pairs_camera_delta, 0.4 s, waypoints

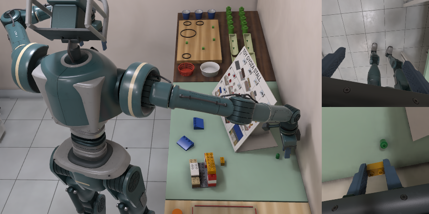R 512 184 1567, 15 75 64, 6 -65 76, 30. L -308 -280 1736, 6 76 65, 92 20 -32, 110. Base. Camera 1257, -6 -75 -65

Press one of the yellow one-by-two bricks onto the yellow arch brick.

R: position x=-71 y=-6 z=-49 rotation rx=+0.8 ry=+11.2 rz=+9.2 grip=-29 | L: position x=+0 y=+0 z=+0 | base forward=+0 left=+0 turn_left=+0.0
